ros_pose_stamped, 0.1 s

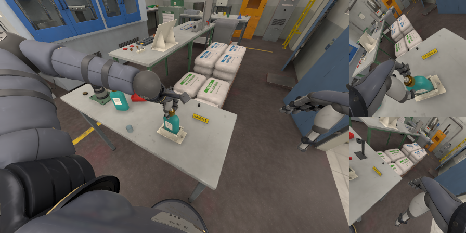R 415 -176 1157, 3 9 -100, 98 17 5, 96, tips 15 -12 123, 21 106 124, 4 106 125, -13 107 122, -28 104 102. L 444 193 1029, 0 0 -100, -100 -2 0, 43, tips 15 -18 124, 23 -75 125, 6 -76 125, -10 -40 66, -21 -39 60. Camera 122 32 1397, 61 27 -74, 40 -92 0
right_pose: {position: {x: 0.4150, y: -0.1761, z: 1.1568}, orientation: {x: -0.643, y: -0.764, z: -0.045, w: 0.015}}
right_gripper: {position: 0.0960}
right_thumb: {thumb_x: 0.0149, thumb_y: -0.0121, thumb_z: 0.1231}
right_index: {index_x: 0.0211, index_y: 0.1057, index_z: 0.1242}
right_middle: {middle_x: 0.0039, middle_y: 0.1063, middle_z: 0.1253}
right_ring: {ring_x: -0.0125, ring_y: 0.1067, ring_z: 0.1216}
right_little: {little_x: -0.0282, little_y: 0.1044, little_z: 0.1022}
left_pose: {position: {x: 0.4444, y: 0.1935, z: 1.0288}, orientation: {x: -0.714, y: 0.700, z: -0.002, w: 0.000}}
left_gripper: {position: 0.0429}
left_thumb: {thumb_x: 0.0151, thumb_y: -0.0176, thumb_z: 0.1239}
left_index: {index_x: 0.0234, index_y: -0.0754, index_z: 0.1250}
left_middle: {middle_x: 0.0064, middle_y: -0.0755, middle_z: 0.1249}
left_ring: {ring_x: -0.0099, ring_y: -0.0398, ring_z: 0.0661}
left_little: {little_x: -0.0212, little_y: -0.0387, little_z: 0.0598}

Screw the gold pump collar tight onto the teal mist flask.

right_pose: {position: {x: 0.4156, y: -0.1768, z: 1.1565}, orientation: {x: -0.643, y: -0.765, z: -0.045, w: 0.016}}
left_pose: {position: {x: 0.4454, y: 0.1916, z: 1.0287}, orientation: {x: -0.858, y: 0.514, z: -0.002, w: 0.001}}
left_gripper: {position: 0.0431}
left_thumb: {thumb_x: 0.0151, thumb_y: -0.0169, thumb_z: 0.1239}
left_index: {index_x: 0.0234, index_y: -0.0753, index_z: 0.1250}
left_middle: {middle_x: 0.0065, middle_y: -0.0755, middle_z: 0.1249}
left_ring: {ring_x: -0.0100, ring_y: -0.0398, ring_z: 0.0659}
left_little: {little_x: -0.0209, little_y: -0.0386, little_z: 0.0599}
